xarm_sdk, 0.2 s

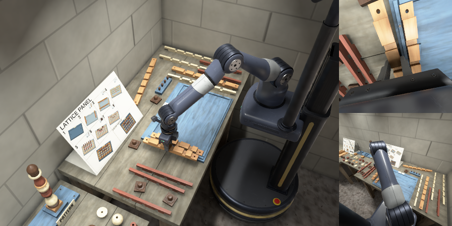R 420 466 63, 0 0 -100, 4 -100 0, 29. Base. Camera 35 1237 1227, 30 -61 -73, -90 -43 -1
arm.set_servo_cartesian([420.4, 466.5, 63.0, -179.9, -0.3, 2.3])
arm.set_gripper_position(225)
base.move(0.0, 0.0, 0.0)

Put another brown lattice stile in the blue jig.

arm.set_servo_cartesian([418.9, 423.0, 86.4, -180.0, -0.2, 2.2])
arm.set_gripper_position(1)
base.move(0.1, -0.2, 0.0)
